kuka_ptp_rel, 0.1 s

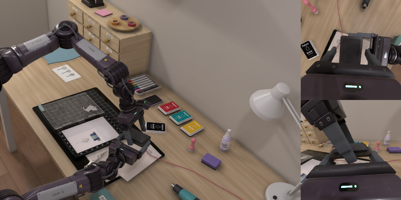R joints 43 -4 -53 54 -20 15 -152, 614 258 121, 38 93 0, 93 -38 0, 98. L joints 112 48 -118 90 -59 7 -70, 614 258 141, 33 -13 -93, -39 -92 -1, 92. Torso joints 643. Camera 722 -784 1104, -5 80 -60, 99 14 9

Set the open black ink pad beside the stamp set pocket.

R: GRIP(88.9)
L: PTP_REL {A1 0.00, A2 0.05, A3 0.02, A4 0.03, A5 0.00, A6 0.01, A7 0.02}
L: GRIP(52.0)
